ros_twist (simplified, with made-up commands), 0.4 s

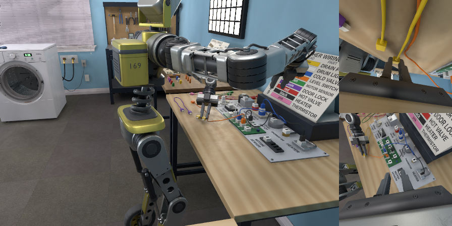R 415 -321 274, 25 52 -81, 90 -44 0, 28. L 305 6 30, -49 -57 -67, 76 -65 0, 17. Base. Camera -287 -957 515, 35 85 -39, 92 -38 0

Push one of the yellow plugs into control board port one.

right_twist: {linear: {x: 0.000, y: 0.000, z: 0.000}, angular: {x: 0.00, y: 0.00, z: 0.00}}
right_gripper: {position: 0.028}
left_twist: {linear: {x: 0.030, y: 0.002, z: 0.209}, angular: {x: -0.44, y: -0.63, z: -0.56}}
left_gripper: {position: 0.000}
cmd_vel: {linear: {x: 0.000, y: 0.000}, angular: {z: 0.000}}
